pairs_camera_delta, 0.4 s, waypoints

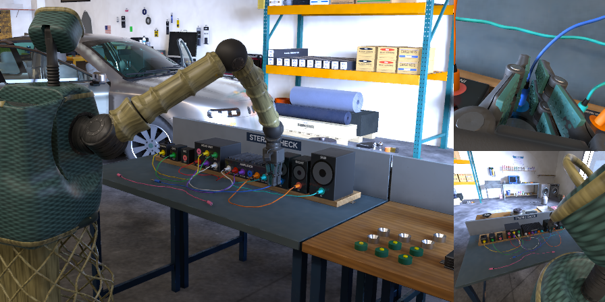R 202 128 2355, 3 96 26, -74 -15 66, 11. Camera 711, 1 -98 -22

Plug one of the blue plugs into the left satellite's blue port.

position x=+9 y=-1 z=+9 rotation rx=+0.7 ry=+0.2 rz=-0.7 grip=-11
